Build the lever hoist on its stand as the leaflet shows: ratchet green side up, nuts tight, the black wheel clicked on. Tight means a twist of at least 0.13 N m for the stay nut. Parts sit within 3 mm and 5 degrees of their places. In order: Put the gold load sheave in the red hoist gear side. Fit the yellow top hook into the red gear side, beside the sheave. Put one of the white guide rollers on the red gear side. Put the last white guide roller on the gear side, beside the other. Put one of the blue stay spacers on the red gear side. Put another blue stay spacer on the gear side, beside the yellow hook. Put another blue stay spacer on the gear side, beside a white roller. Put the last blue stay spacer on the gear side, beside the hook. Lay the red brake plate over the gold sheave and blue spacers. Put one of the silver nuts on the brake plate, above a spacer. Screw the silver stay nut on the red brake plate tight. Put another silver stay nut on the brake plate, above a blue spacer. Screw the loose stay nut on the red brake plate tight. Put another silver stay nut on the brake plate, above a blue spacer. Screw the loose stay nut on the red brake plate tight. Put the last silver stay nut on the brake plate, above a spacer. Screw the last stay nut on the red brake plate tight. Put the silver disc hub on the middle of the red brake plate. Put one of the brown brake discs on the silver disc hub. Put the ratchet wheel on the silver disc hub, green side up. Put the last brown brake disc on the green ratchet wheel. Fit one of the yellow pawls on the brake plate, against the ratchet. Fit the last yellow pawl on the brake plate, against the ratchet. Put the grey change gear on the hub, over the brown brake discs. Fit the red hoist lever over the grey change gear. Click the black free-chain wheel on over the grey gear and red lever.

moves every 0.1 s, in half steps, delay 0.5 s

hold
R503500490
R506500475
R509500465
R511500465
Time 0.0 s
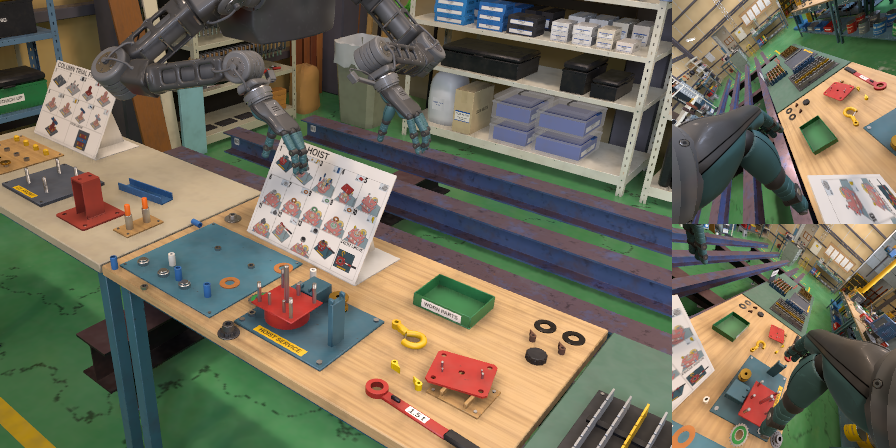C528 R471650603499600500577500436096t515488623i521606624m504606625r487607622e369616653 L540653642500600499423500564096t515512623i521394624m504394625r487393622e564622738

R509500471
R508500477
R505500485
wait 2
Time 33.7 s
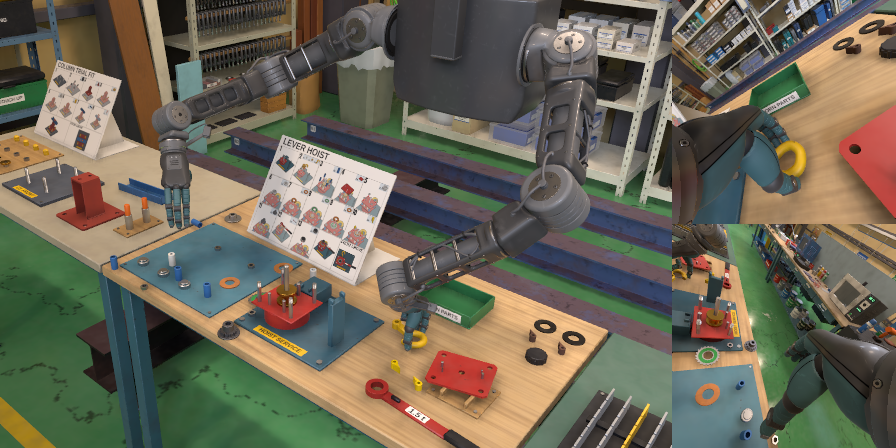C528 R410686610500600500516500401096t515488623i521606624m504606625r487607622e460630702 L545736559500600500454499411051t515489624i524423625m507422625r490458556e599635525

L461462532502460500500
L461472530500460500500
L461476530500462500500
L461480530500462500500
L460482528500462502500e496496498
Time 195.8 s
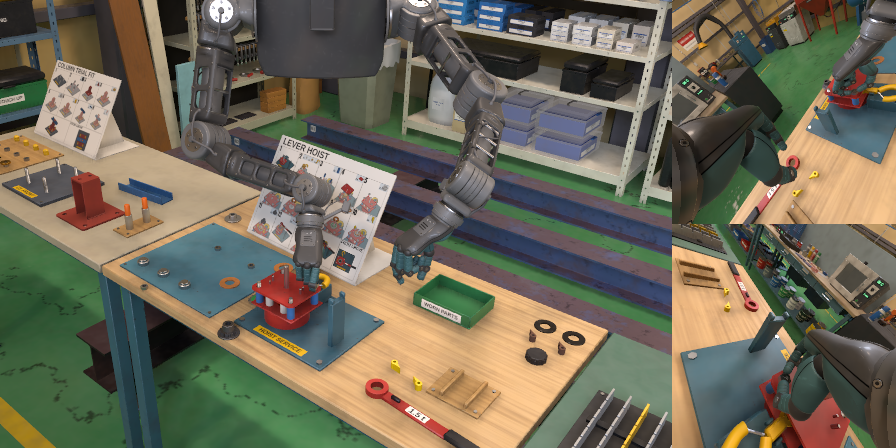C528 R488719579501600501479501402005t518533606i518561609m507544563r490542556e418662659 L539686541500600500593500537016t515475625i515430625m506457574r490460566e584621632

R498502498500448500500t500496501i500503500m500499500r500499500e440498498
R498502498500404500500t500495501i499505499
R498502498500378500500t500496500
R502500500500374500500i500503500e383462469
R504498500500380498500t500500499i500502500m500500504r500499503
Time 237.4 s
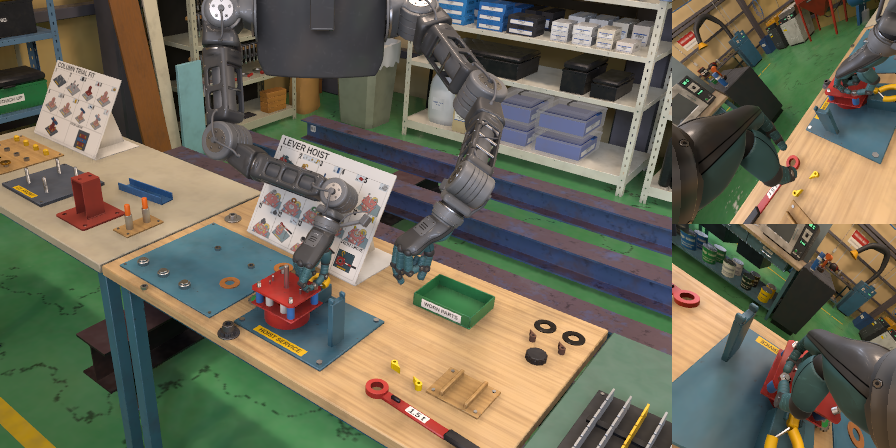C528 R488720580500600500435500424005t517534607i519562608m507545563r490543555e432659654 L539686541500600500593500537016t515475625i515430625m506457574r490460566e584621632

Rm500499502r500499502
Rt500499499i499501500m500499506r500498506
R500482500t500497499i499502499m500498507r500497507e493496493
R498458502m500499507r500498506e485494491
R487436515500496500500t500498499m500500505r500499504
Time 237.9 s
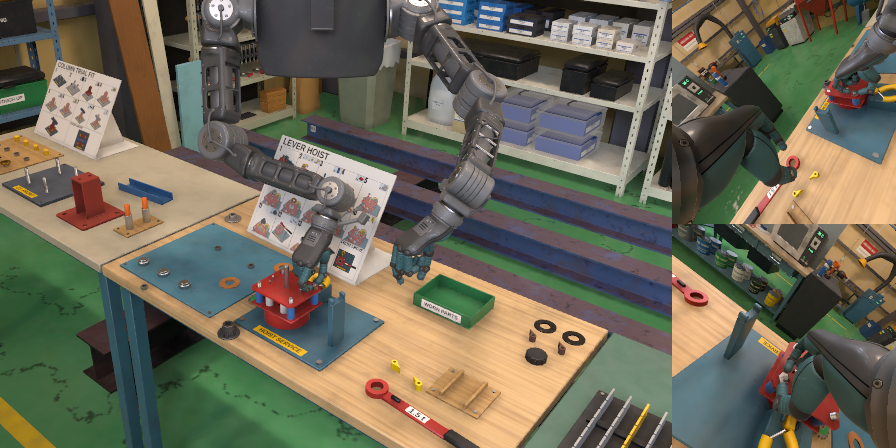C528 R487720580500600500441500419011t517529608i518565608m507545563r490543555e429659654 L538686541500600500593500536016t515475625i515430625m506457574r490460566e584621632

R473428537500492500500m500501504r500500503
R454438561502488500500
R441454576502486500500
R436472586502484500500e400502550
R435486593500482500500e397494554
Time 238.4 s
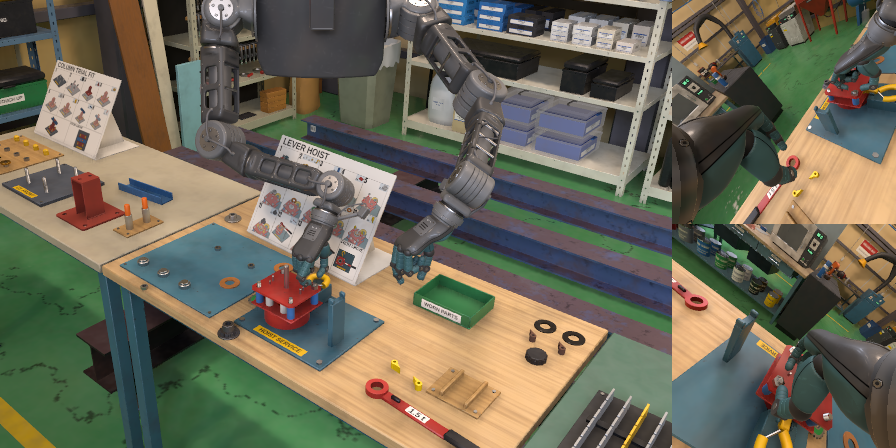C528 R487715580500600500441500419015t517526607i517568608m507543571r490540563e428659653 L538686541500600500593500537016t515475625i515430625m506457574r490460566e584621632

R433498593500480502500e395486558
R433508593502480502500e397478562
R434516591502480500500
R434524589502480500500
R436536586500478500500
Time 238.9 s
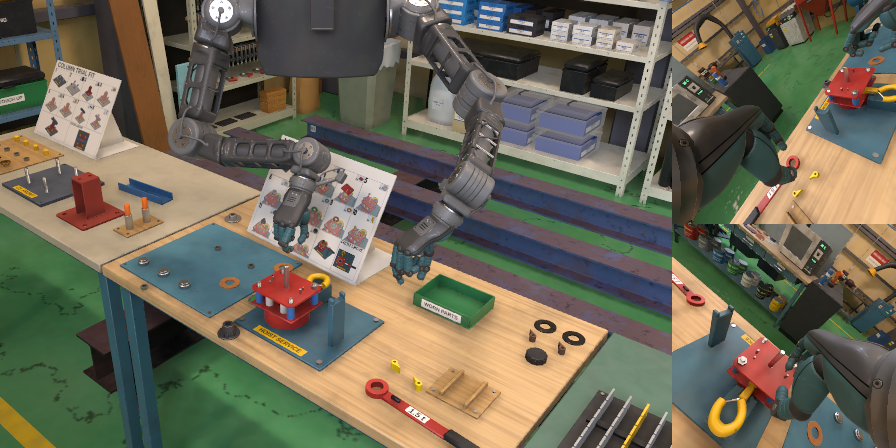C528 R475702597501600500451500413016t517525606i517569608m507544574r490540566e409660661 L538686541500600500593500537016t515475625i515430625m506457574r490460566e584621632

R440548584500480500500
R447560573500482500500
R454570565502484500500e451458531
R465574550502486500500
R473572535500488500500
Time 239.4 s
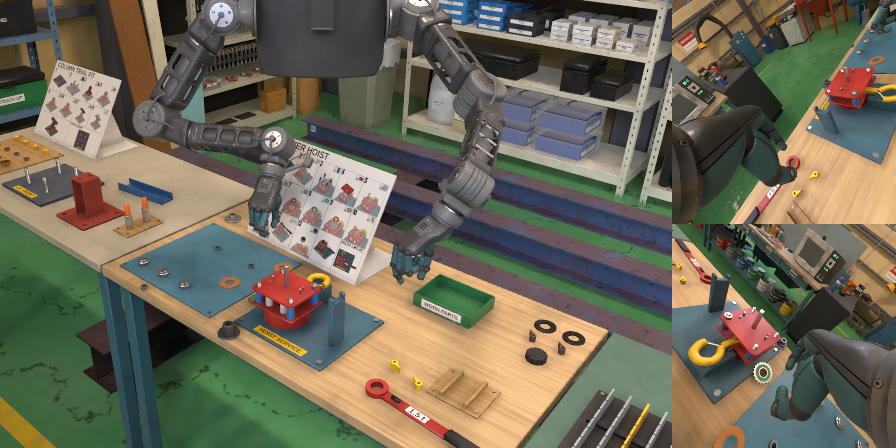C528 R458705619500600500467500406016t517525606i517569608m507544574r490540566e384654676 L538686541500600500593500537016t515475625i515430625m506457574r490460566e584621632

R486566521500492500500
R493556511500494500500
R496542504
R498530502
R500518502
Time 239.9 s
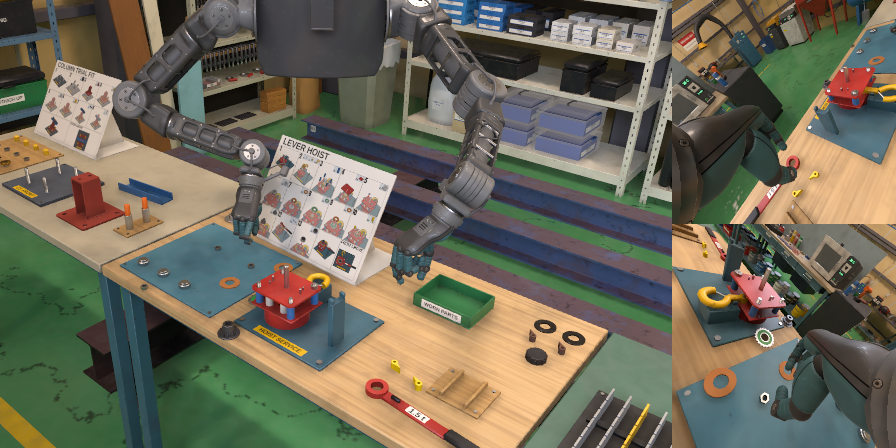C528 R446722635500600501482501402016t517525606i517569608m507544574r490540566e369643687 L538686541500600500593500537016t515475625i515430625m506457574r490460566e584621632

hold
hold
hold
hold
R500500498
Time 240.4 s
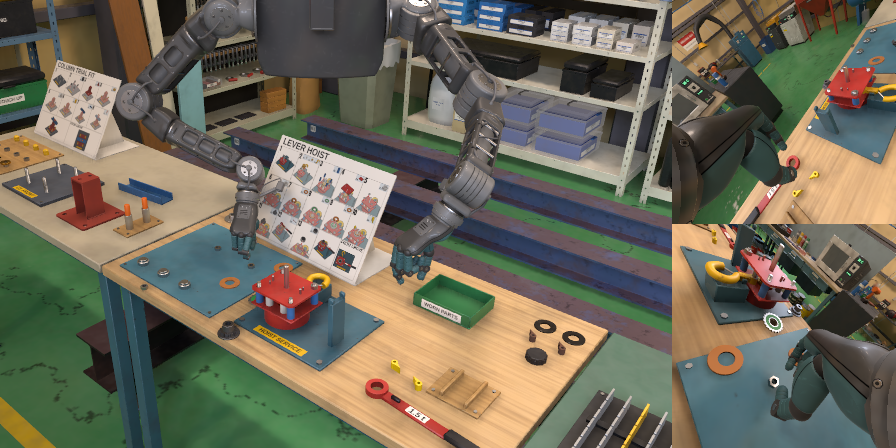C528 R444733638500600500485500401016t517525606i517569608m507544574r490540566e370645689 L538686541500600500593500537016t515475625i515430625m506457574r490460566e584621632

R500504496
R500510496500498500500
R502512496
R502510496
R501510494
R499510494
R499512494
R502510496
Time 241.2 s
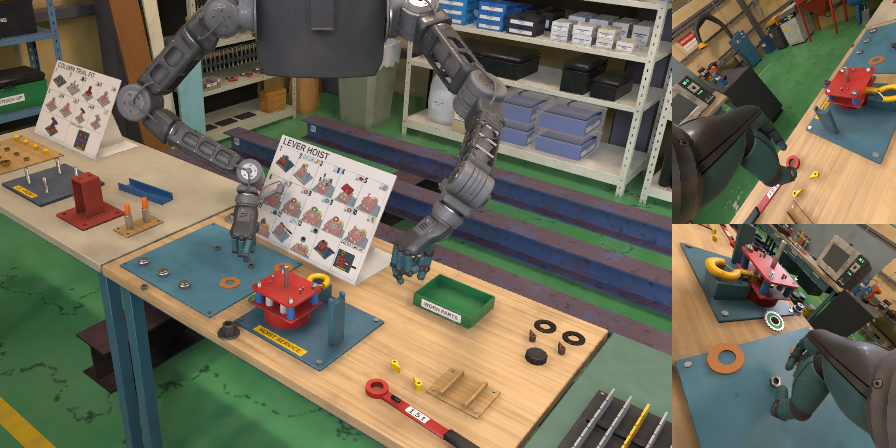C528 R444735637500600500486500401016t517525606i517569608m507544574r490540566e370645689 L538686541500600500593500537016t515475625i515430625m506457574r490460566e584621632

R502512498498498498500
R500512500
R498512500500500500500
R500512500e503502494
R502510500
